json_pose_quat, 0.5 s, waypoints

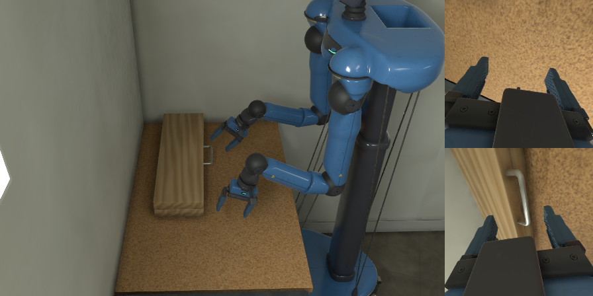R 465 -132 942, 67 0 -74, -74 0 -67, 77. L 433 266 936, 34 0 -94, -94 -1 -34, 94. Base. Camera 515 1512 2154, -3 -80 -60, -100 3 1
{"right": {"position": [0.465, -0.132, 0.942], "rotation": [0.253, -0.662, 0.659, -0.253], "gripper": 0.077}, "left": {"position": [0.433, 0.266, 0.936], "rotation": [0.123, -0.699, 0.694, -0.123], "gripper": 0.094}, "base": [0.000, 0.000, 0.000]}

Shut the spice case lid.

{"right": {"position": [0.458, -0.132, 0.956], "rotation": [0.252, -0.662, 0.659, -0.253], "gripper": 0.094}}
